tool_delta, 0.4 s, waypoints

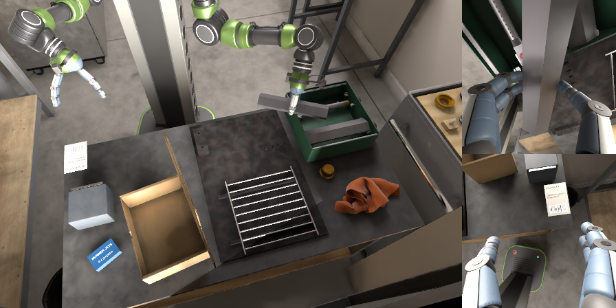R -496 763 661, 10 87 -49, -98 0 -21, 126, tips 0 -75 146, 12 74 147, -12 74 147. L 223 836 698, 1 100 0, -27 0 -96, 54, tips 0 38 145, 12 -33 146, -12 -32 146. Base. Camera 982, 0 86 51, 100 0 0

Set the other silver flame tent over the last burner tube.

R500500500 L610409514500498440485t500491499i500506499m500507499
